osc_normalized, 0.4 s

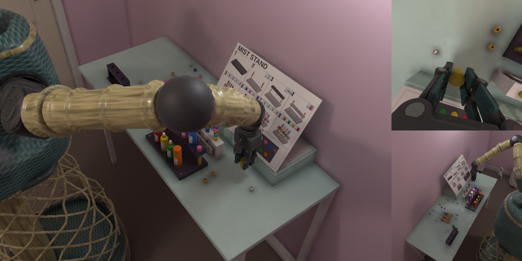R 650 -475 876, 0 0 -100, -11 99 0, 27. Base. Camera 25 -1104 1901, 39 59 -71, 83 -55 0

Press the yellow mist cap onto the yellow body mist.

[-0.107, 0.157, 0.535, 0.000, 0.000, 0.340, 0.99, 0.000, 0.000, 0.000]
